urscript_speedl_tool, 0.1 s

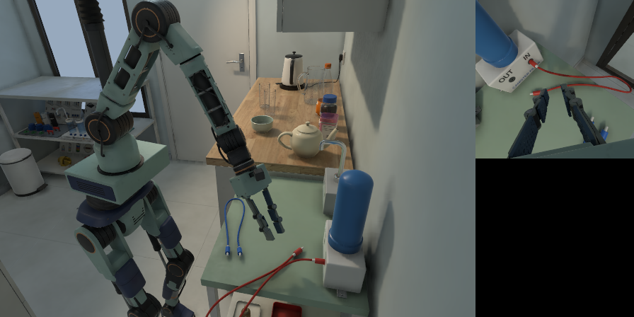R 76 602 628, 39 81 -44, -75 0 -66, 30. Camera 716, -2 50 86, 100 4 0

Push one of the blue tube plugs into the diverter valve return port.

speedl(in_tool([-0.104, 0.058, -0.066, -0.41, 0.11, 0.57]), a=5)
rq_move(200)
